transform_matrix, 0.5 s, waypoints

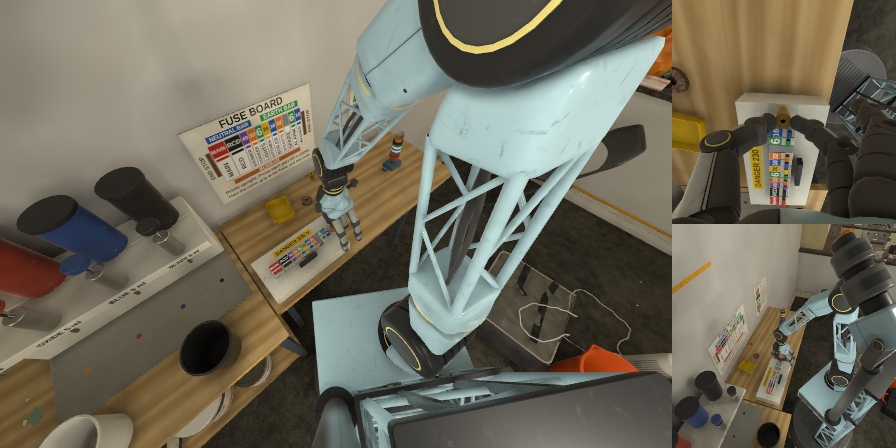R 442 139 104, 0 1 -100, -85 -53 0, 17, tips 0 -22 175, 30 96 175, 0 18 177, -30 96 175. Camera 10 193 756, 55 -8 -83, -15 -99 0
matrix: 0.533 -0.846 -0.004 0.442 -0.846 -0.533 0.005 0.139 -0.007 0.000 -1.000 0.104; gripper: 0.017; thumb: 0.000 -0.022 0.175; index: 0.030 0.096 0.175; middle: 0.000 0.018 0.177; ring: -0.030 0.096 0.175

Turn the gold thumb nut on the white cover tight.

matrix: 0.544 -0.839 0.002 0.442 -0.839 -0.544 0.005 0.139 -0.003 -0.004 -1.000 0.109; gripper: 0.008; thumb: 0.000 -0.020 0.175; index: 0.030 0.095 0.175; middle: 0.000 0.015 0.176; ring: -0.030 0.095 0.175
